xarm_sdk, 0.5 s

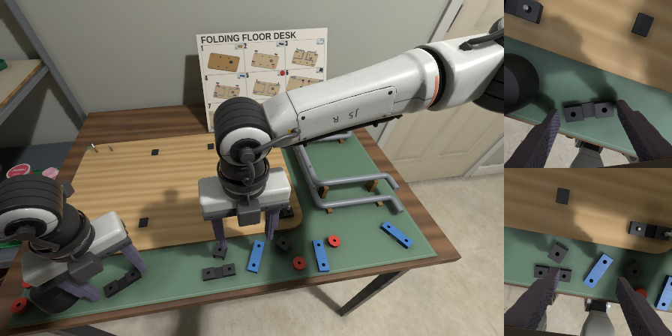R 360 -30 103, 0 0 -100, 5 -100 0, 78. L 340 229 35, -1 0 -100, 47 -88 0, 79. Base. Camera 148 -11 536, 66 -10 -74, -14 -99 0
right.set_servo_cartesian([359.9, -30.3, 103.0, -180.0, 0.2, 2.7])
right.set_gripper_position(521)
left.set_servo_cartesian([339.6, 229.4, 35.1, -179.7, 0.3, 28.2])
left.set_gripper_position(523)
base.move(0.0, 0.0, 0.0)

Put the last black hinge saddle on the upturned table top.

right.set_servo_cartesian([359.9, -30.4, 103.0, -180.0, 0.2, 2.6])
left.set_servo_cartesian([339.4, 228.5, 24.6, -179.9, 0.2, 28.2])
left.set_gripper_position(397)
